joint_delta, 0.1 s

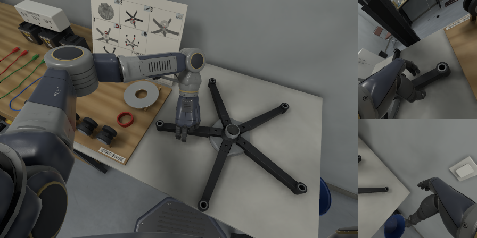R joints 75 86 -45 91 78 -98 8, 463 -428 314, 0 0 -100, 100 0 0, 96, tips 15 -12 123, 21 106 124, 4 106 125, -13 107 122, -28 104 102. L joints 13 79 -98 67 114 -97 -121, 401 46 23, 0 0 -100, 100 8 0, 52, tips 14 -13 124, 23 -80 125, 6 -80 126, -10 -41 63, -22 -39 57. Torso joints 506. Base. Head 9 58. Camera 102 9 572, 52 8 -85, 16 -99 0

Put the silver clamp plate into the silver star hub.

L501505505504503495504501t500501500i500500500m500500500r500500502l501501501 B500500500
